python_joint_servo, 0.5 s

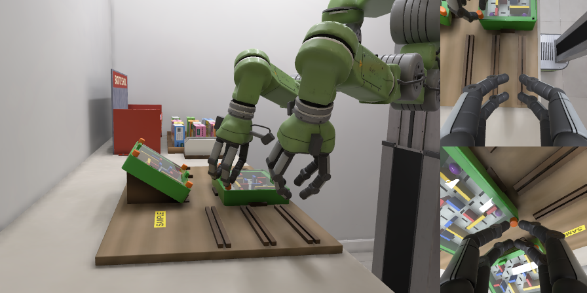R joints -46 43 18 42 121 125 123, 546 186 82, 21 -15 -97, 57 82 0, 13, tips 18 -13 145, 18 16 146, -18 8 145, -18 -8 145. L joints 38 -6 92 14 86 -153 32, 445 377 108, 0 -42 -91, -100 0 0, 16, tips 18 16 146, 18 -16 146, -18 -16 146, -18 15 147. Torso joints 755. Base. Camera 683 1002 277, -15 -98 -15, -99 15 2
right.servo_j([-0.796, 0.758, 0.319, 0.729, 2.113, 2.185, 2.152])
right.gripper.move(0.013)
right.move_thumb(0.018, -0.013, 0.145)
right.move_index(0.018, 0.016, 0.146)
right.move_middle(-0.018, 0.008, 0.145)
right.move_ring(-0.018, -0.008, 0.145)
left.servo_j([0.665, -0.104, 1.608, 0.249, 1.493, -2.663, 0.562])
left.gripper.move(0.016)
left.move_thumb(0.018, 0.016, 0.146)
left.move_index(0.018, -0.016, 0.146)
left.move_middle(-0.018, -0.016, 0.146)
left.move_ring(-0.018, 0.015, 0.147)
torso.move(0.755)
base.move(0.000, 0.000, 0.000)

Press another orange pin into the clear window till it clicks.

right.servo_j([-0.766, 0.638, 0.444, 0.800, 2.014, 2.327, 2.082])
right.gripper.move(0.023)
right.move_thumb(0.018, -0.019, 0.147)
right.move_index(0.018, 0.020, 0.146)
right.move_middle(-0.018, 0.019, 0.146)
right.move_ring(-0.018, -0.019, 0.146)
left.servo_j([0.664, -0.106, 1.609, 0.250, 1.492, -2.662, 0.562])
left.gripper.move(0.015)
left.move_ring(-0.018, 0.015, 0.146)
